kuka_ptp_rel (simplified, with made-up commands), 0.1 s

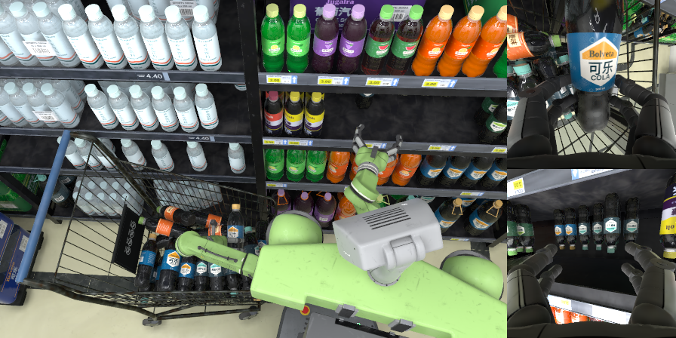R joints -49 -27 81 78 -27 -92 -23, 539 29 1234, 96 -10 -28, 11 99 0, 100, tips 19 -59 146, 18 58 147, -18 58 146, -18 -58 147. L joints 85 -19 47 60 86 -148 78, 207 450 806, 36 -44 -82, 4 -87 49, 56, tips 19 38 146, 18 -34 145, -18 -34 146, -18 39 146. Torso joints 761. Base. Camera -257 151 2432, 44 17 -88, 27 -96 -5

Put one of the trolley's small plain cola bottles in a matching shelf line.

R: PTP_REL {A1 -2.46, A2 2.25, A3 -0.98, A4 -2.28, A5 -2.08, A6 -6.65, A7 6.61}
R: GRIP(102.4)
L: PTP_REL {A1 -2.53, A2 -1.11, A3 1.30, A4 0.83, A5 2.58, A6 1.09, A7 -1.44}
L: GRIP(41.5)
